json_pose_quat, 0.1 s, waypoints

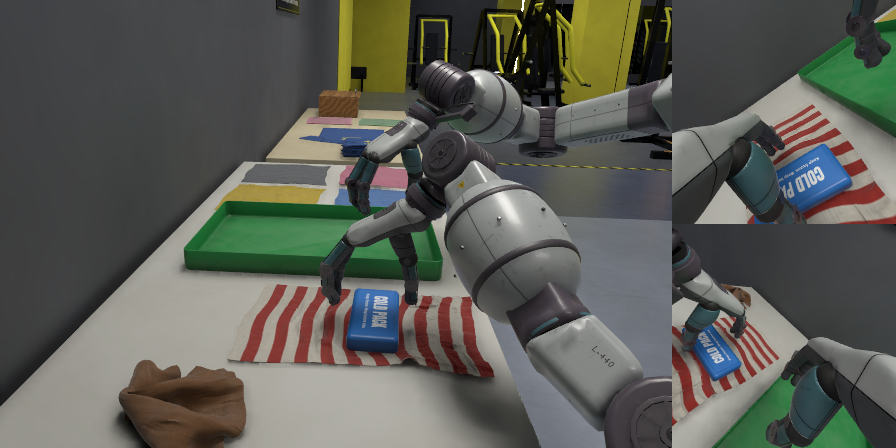R 673 -232 150, 1 1 -100, 94 35 1, 72, tips 21 12 154, 30 104 155, 6 104 155. L 694 -11 63, 0 -1 -100, -100 2 0, 103, tips 21 4 153, 30 -120 155, 5 -120 155. Base. Camera 701 849 465, 6 -95 -32, -100 -7 2
{"right": {"position": [0.673, -0.232, 0.150], "rotation": [0.000, 0.572, 0.821, 0.006], "gripper": 0.072, "thumb": [0.021, 0.012, 0.154], "index": [0.030, 0.104, 0.155], "middle": [0.006, 0.104, 0.155]}, "left": {"position": [0.694, -0.011, 0.063], "rotation": [0.002, 0.702, -0.713, 0.002], "gripper": 0.103, "thumb": [0.021, 0.004, 0.153], "index": [0.030, -0.120, 0.155], "middle": [0.005, -0.120, 0.155]}, "base": [0.000, 0.000, 0.000]}

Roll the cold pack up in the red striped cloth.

{"right": {"position": [0.672, -0.231, 0.149], "rotation": [0.000, 0.570, 0.821, 0.006], "thumb": [0.022, 0.012, 0.154], "index": [0.030, 0.103, 0.155]}, "left": {"position": [0.691, -0.015, 0.026], "gripper": 0.102}, "base": [0.000, 0.001, 0.001]}
